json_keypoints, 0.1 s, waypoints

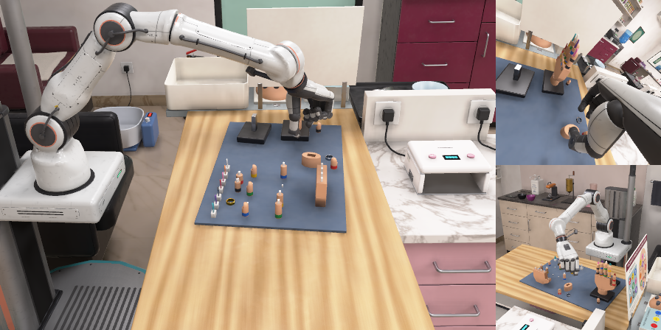R 750 111 115, 1 3 -100, 55 84 3, 24, tips 22 34 166, 23 98 163, 9 62 104, -14 57 93, -30 56 84. Base. Camera 714 -1308 823, -8 86 -50, 100 8 -2
{"arm": {"points": [749.1, 107.6, 235.3, 738.1, 92.8, 114.7, 762.3, 130.1, 116.1], "thumb": [22.3, 34.4, 165.6], "index": [22.6, 98.4, 163.0], "middle": [8.9, 61.9, 104.1], "ring": [-14.0, 57.5, 92.8], "little": [-30.3, 56.0, 84.0]}, "base": [0.0, 0.0, 0.000]}

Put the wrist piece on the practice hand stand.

{"arm": {"points": [774.5, 99.5, 206.9, 771.4, 95.9, 86.6, 781.1, 113.3, 87.5], "thumb": [24.3, 53.4, 160.6], "index": [25.6, 81.4, 156.0], "middle": [8.9, 61.5, 100.0], "ring": [-14.0, 57.6, 89.3], "little": [-29.5, 57.0, 80.4]}, "base": [-0.6, -0.3, 0.001]}
